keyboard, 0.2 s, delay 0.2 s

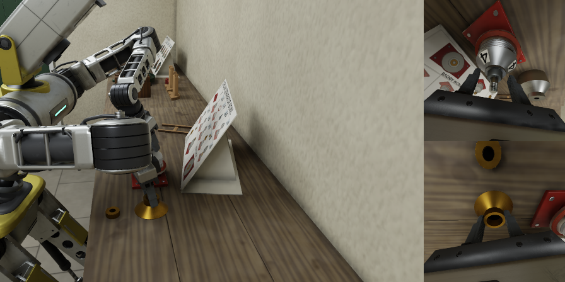R -138 521 756, 20 98 10, -48 0 88, 42. L -178 450 947, 23 90 38, -86 0 52, 60. Base. Camera 561, 3 41 91, 100 -6 0

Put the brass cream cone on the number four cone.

R> r8 x10 L> r28 w5 k3 q1 j2 z12
